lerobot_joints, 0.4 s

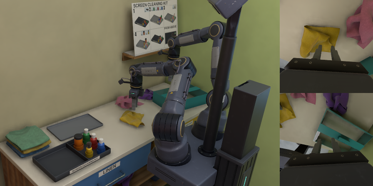R joints -12 19 -24 93 -14 67 -26, 453 -320 191, 0 0 -100, 34 -94 0, 34. L joints -66 81 -71 77 56 72 27, 496 -59 64, -1 0 -100, 48 -88 0, 30. Torso joints 501. Base. Camera -549 1070 854, 61 -68 -41, -72 -69 7
{"right_j1.pos": -11.8, "right_j2.pos": 18.8, "right_j3.pos": -23.8, "right_j4.pos": 93.0, "right_j5.pos": -13.5, "right_j6.pos": 66.6, "right_j7.pos": -25.6, "right_grip.pos": 31, "left_j1.pos": -65.6, "left_j2.pos": 81.4, "left_j3.pos": -71.1, "left_j4.pos": 76.6, "left_j5.pos": 55.8, "left_j6.pos": 72.4, "left_j7.pos": 27.2, "left_grip.pos": 27, "t1.pos": 501.5, "forward.pos": 0.0, "left.pos": 0.0, "turn_left.pos": 0.0}

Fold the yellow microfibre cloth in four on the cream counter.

{"right_j1.pos": -11.8, "right_j2.pos": 18.8, "right_j3.pos": -23.8, "right_j4.pos": 93.0, "right_j5.pos": -13.5, "right_j6.pos": 66.6, "right_j7.pos": -25.6, "right_grip.pos": 31, "left_j1.pos": -73.7, "left_j2.pos": 75.8, "left_j3.pos": -71.3, "left_j4.pos": 92.8, "left_j5.pos": 54.8, "left_j6.pos": 67.7, "left_j7.pos": 13.9, "left_grip.pos": 27, "t1.pos": 501.1, "forward.pos": -0.1, "left.pos": 0.0, "turn_left.pos": 0.0}
